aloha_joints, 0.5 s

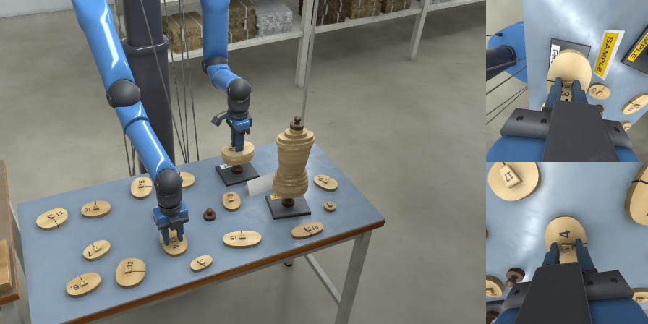R joints -8 36 37 0 -72 8, 610 -140 26, 0 0 -100, 1 -100 0, 34. L joints -7 -9 118 0 -108 97, 371 179 131, 0 0 -100, 100 0 0, 23. Torso joints 728. Base. Camera 1663 -407 1166, -71 34 -62, 41 91 3
[-0.125, -0.157, 2.052, 0.000, -1.893, 1.691, 0.25, -0.143, 0.627, 0.639, -0.002, -1.264, 0.133, 0.36, 0.728, 0.000, 0.000, 0.000]

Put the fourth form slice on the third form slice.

[-0.125, -0.155, 2.064, 0.000, -1.906, 1.691, 0.36, -0.144, 0.619, 0.660, -0.004, -1.277, 0.135, 0.00, 0.728, 0.000, 0.000, 0.000]
